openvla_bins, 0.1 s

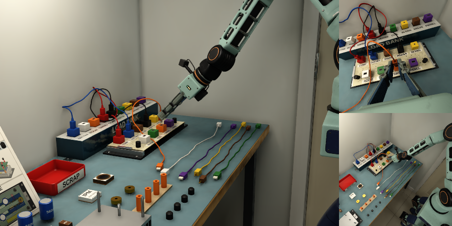R -15 0 1468, -63 61 48, 41 -26 87, 16. Base. Camera 479, -1 -96 -27

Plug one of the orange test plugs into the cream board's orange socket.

128 130 128 128 128 128 0 128 128 128
